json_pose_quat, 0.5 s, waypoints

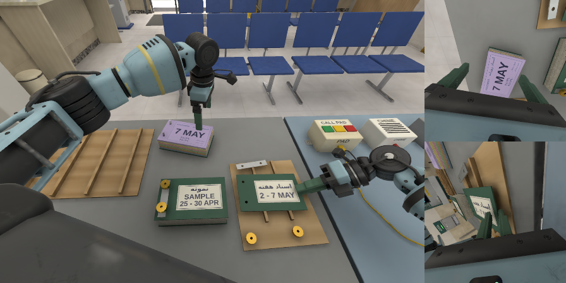R 498 -153 28, -25 74 -63, 20 -59 -78, 16. L 625 194 124, 0 1 -100, -100 -9 0, 110. Base. Head 18 48. Camera 190 24 506, 64 20 -74, 31 -95 0
{"right": {"position": [0.498, -0.153, 0.028], "rotation": [0.427, -0.889, -0.148, 0.070], "gripper": 0.016}, "left": {"position": [0.625, 0.194, 0.124], "rotation": [0.002, -0.738, 0.675, 0.003], "gripper": 0.110}, "base": [0.000, 0.000, 0.000], "head": [0.311, 0.839]}

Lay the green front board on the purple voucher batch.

{"right": {"gripper": 0.000}, "left": {"position": [0.625, 0.195, 0.124]}}
